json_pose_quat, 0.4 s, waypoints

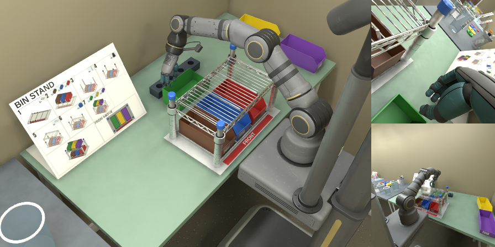R 568 79 143, 0 -16 -99, -4 99 -15, 16, tips 13 25 105, 18 53 105, 4 53 105. Base. Camera -201 884 1146, 44 -51 -74, -75 -66 1
{"arm": {"position": [0.568, 0.079, 0.143], "rotation": [0.002, 0.022, -0.997, 0.078], "gripper": 0.016, "thumb": [0.013, 0.025, 0.105], "index": [0.018, 0.053, 0.105], "middle": [0.004, 0.053, 0.105]}, "base": [0.000, 0.000, 0.000]}

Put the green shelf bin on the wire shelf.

{"arm": {"position": [0.573, 0.078, 0.061], "rotation": [-0.003, 0.008, -0.997, 0.080], "gripper": 0.017}}
